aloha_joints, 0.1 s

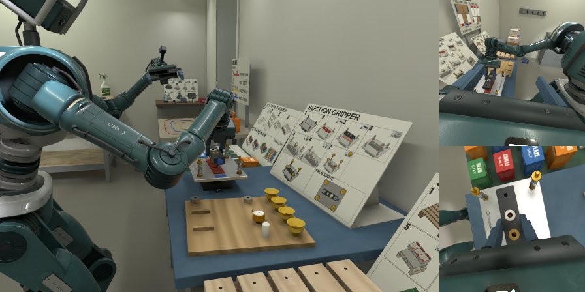R joints 52 30 -40 93 -109 92 -32, 521 -111 115, 11 46 -88, 97 -24 0, 36. L joints 51 38 -19 98 -55 85 -53, 434 126 350, -15 -96 -22, -97 18 -14, 110. Torso joints 404. Base. Camera 106 -963 386, 44 86 -26, 89 -45 1
[0.897, 0.666, -0.326, 1.712, -0.953, 1.491, -0.919, 1.00, 0.901, 0.515, -0.694, 1.616, -1.905, 1.609, -0.560, 0.32, 0.404, 0.000, 0.000, 0.000]

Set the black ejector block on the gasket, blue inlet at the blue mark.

[0.897, 0.666, -0.326, 1.711, -0.953, 1.491, -0.919, 1.00, 0.878, 0.519, -0.702, 1.610, -1.916, 1.582, -0.577, 0.26, 0.404, 0.000, 0.000, 0.000]
